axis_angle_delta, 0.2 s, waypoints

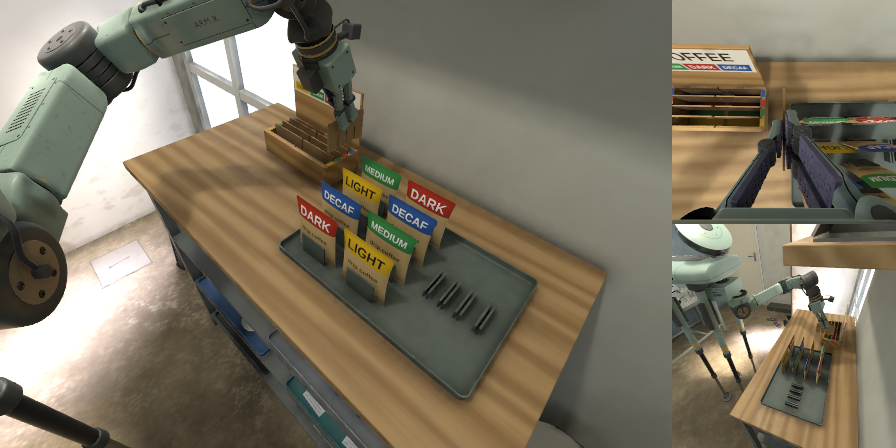R 767 -99 206, 42 -9 -90, -18 -98 1, 2. Base. Camera 268 -412 502, 59 39 -71, 56 -83 2

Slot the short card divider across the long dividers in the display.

position: 3.5 9.3 -0.7; rotation: 0.63 0.20 0.75 1.3; gripper: 0.0
base: 0.0 0.0 0.0
